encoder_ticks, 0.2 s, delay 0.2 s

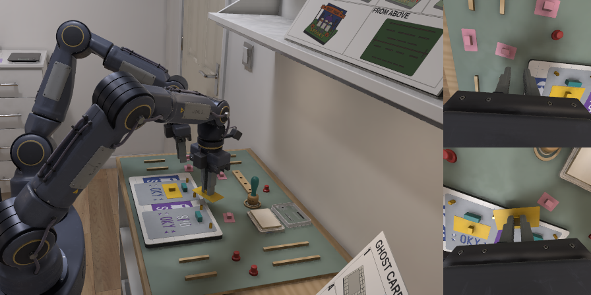R joints -21 41 10 78 -25 73 12, 506 -30 70, 1 0 -100, 44 -90 0, 11. L joints -5 22 6 96 -26 61 23, 487 196 67, 12 -1 -99, 2 -100 1, 23. Torso joints 421. Base. Camera 185 -1009 626, 31 87 -39, 95 -31 7
1811,2509,2157,2930,1763,2883,2187,11,1991,2304,2112,3138,1750,2743,2304,23,421,0,0,2048

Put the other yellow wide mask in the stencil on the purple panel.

1817,2332,2094,3178,1799,2797,2428,7,2100,2383,2082,2954,1786,2849,2137,23,421,0,0,2048
